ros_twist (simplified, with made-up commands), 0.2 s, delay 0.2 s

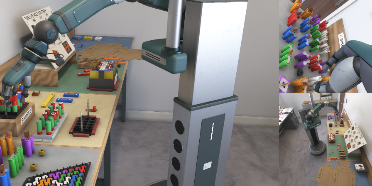R -46 761 1016, 19 8 -98, -39 92 0, 17, tips 15 25 124, 15 69 125, 7 44 74. Base. Camera -1033 910 1431, 79 -48 -37, -51 -86 4

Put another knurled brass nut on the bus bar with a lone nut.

twist: {linear: {x: 0.003, y: -0.001, z: -0.001}, angular: {x: 0.00, y: 0.00, z: 0.00}}
gripper: {position: 0.017}
thumb: {thumb_x: 0.000, thumb_y: 0.000, thumb_z: 0.000}
index: {index_x: 0.000, index_y: 0.000, index_z: 0.000}
middle: {middle_x: 0.000, middle_y: 0.000, middle_z: 0.000}
cmd_vel: {linear: {x: 0.000, y: 0.000}, angular: {z: 0.27}}
